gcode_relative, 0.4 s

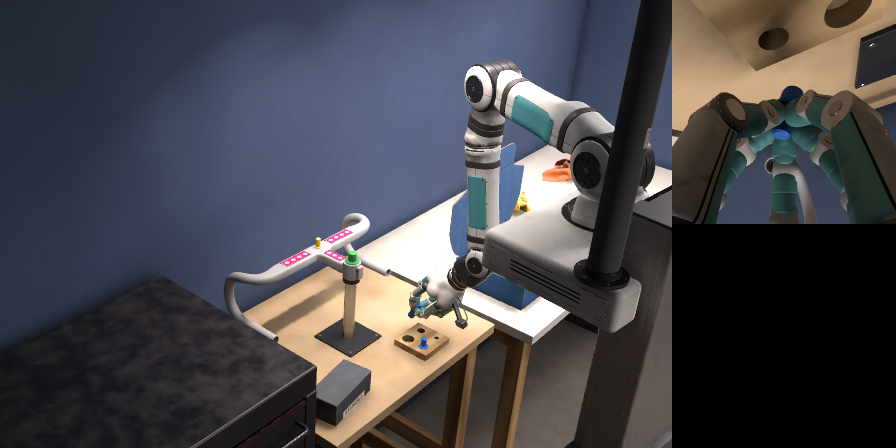R 515 -42 73, 62 11 -78, 72 32 62, 8, tips 0 -12 147, 12 -4 145, 7 9 146, -7 10 146, -12 -4 146. Base. Camera -636 1321 1251, 65 -60 -47, -66 -75 4

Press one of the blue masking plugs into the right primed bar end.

G91 G1 X14.3 Y-9.3 Z3.2 A12.5 B-0.1 C-11.6 S0.0
